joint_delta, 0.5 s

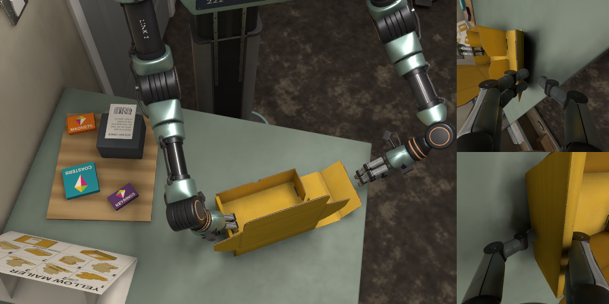R joints 13 -3 65 21 -81 -98, 470 -124 19, -3 39 -92, -8 92 39, 2, tips 0 -2 139, 12 17 145, -12 18 146. L joints 3 27 65 76 -80 -107, 414 287 54, 9 -72 -69, -9 68 -73, 15, tips 0 17 145, 12 -15 146, -12 -16 146. Torso joints 881. Base. Camera 843 -203 1278, -43 10 -90, 20 98 1

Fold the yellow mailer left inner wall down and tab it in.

R501499485499507499498t500517490i500481492m500475490 L510433484440527502502t500502500i500497500m500498500
